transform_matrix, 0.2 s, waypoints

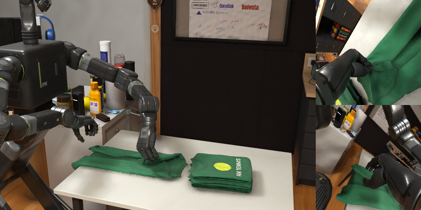R 242 -25 914, 3 31 -95, 9 94 32, 29, tips 15 25 124, 21 69 125, 4 69 125, -13 70 122, -28 71 109. L 538 -24 859, 22 30 -93, 11 94 33, 0, tips 14 -42 125, 22 -52 126, 4 -48 125, -13 -47 121, -27 -48 110. Base. Camera 985 -1254 1531, -30 90 -32, 95 32 0
right matrix: -0.996 0.088 0.025 0.242 0.091 0.945 0.314 -0.025 0.004 0.315 -0.949 0.914; gripper: 0.029; thumb: 0.015 0.025 0.124; index: 0.021 0.069 0.125; middle: 0.004 0.069 0.125; ring: -0.013 0.070 0.122; little: -0.028 0.071 0.109
left matrix: -0.969 0.111 0.221 0.538 0.176 0.937 0.301 -0.024 -0.173 0.331 -0.928 0.859; gripper: 0.000; thumb: 0.014 -0.042 0.125; index: 0.022 -0.052 0.126; middle: 0.004 -0.048 0.125; ring: -0.013 -0.047 0.121; little: -0.027 -0.048 0.110
base: 0.000 0.000 0.000

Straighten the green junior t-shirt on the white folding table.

right ring: -0.012 0.069 0.122; little: -0.028 0.072 0.109
left matrix: -0.969 0.109 0.222 0.537 0.174 0.938 0.301 -0.026 -0.175 0.330 -0.928 0.855; thumb: 0.019 -0.076 0.109; index: 0.019 -0.030 0.116; middle: 0.005 -0.040 0.121
